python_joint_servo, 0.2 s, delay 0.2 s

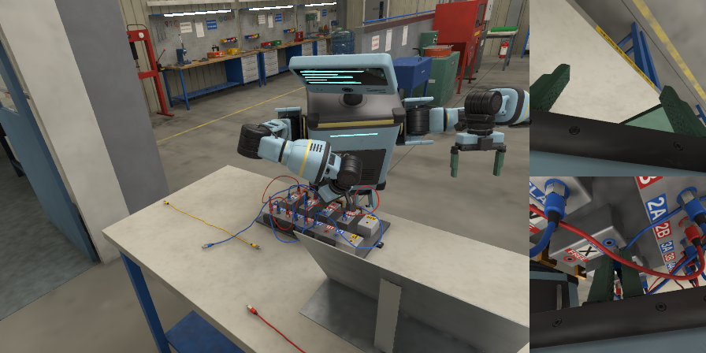R joints 130 20 -109 107 -60 98 41, 356 -124 86, -40 -36 -85, 66 -75 1, 11. L joints 138 77 -86 132 -77 100 -124, 372 336 207, 19 0 -98, 0 100 0, 110. Torso joints 420. Base. Camera 1287 -168 686, -88 -14 -45, -11 99 -10
right.servo_j([2.266, 0.350, -1.899, 1.867, -1.040, 1.712, 0.711])
right.gripper.move(0.011)
left.servo_j([2.410, 1.342, -1.493, 2.305, -1.352, 1.747, -2.160])
left.gripper.move(0.110)
torso.move(0.420)
base.move(0.000, 0.000, 0.000)

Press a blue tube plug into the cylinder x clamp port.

right.servo_j([2.260, 0.324, -1.892, 1.848, -1.033, 1.712, 0.719])
right.gripper.move(0.000)
